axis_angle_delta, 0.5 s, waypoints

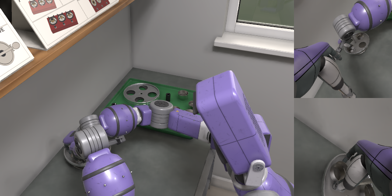R 677 -296 59, -7 -13 -99, 87 -50 0, 39, tips 16 9 124, 15 82 125, 6 44 65, -10 42 57. L 580 -74 226, 1 0 -100, -50 86 -1, 66, tips 15 9 124, 15 -101 125, 6 -44 74, -10 -40 66. Base. Camera 406 614 952, -1 -82 -57, -100 1 0

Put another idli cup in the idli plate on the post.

right position: -0.3 -0.3 5.3; rotation: 0.05 -0.05 1.00 0.8; gripper: 4.3; thumb: -0.1 -0.2 0.0; index: 0.0 0.4 0.0; middle: 0.0 0.0 0.9; ring: 0.0 -0.3 0.8
left position: 0.0 0.0 0.0; thumb: 0.0 -0.1 0.0; index: 0.0 -0.2 0.0; middle: 0.0 0.0 0.0; ring: 0.0 0.0 0.0
base: 0.0 0.0 0.0
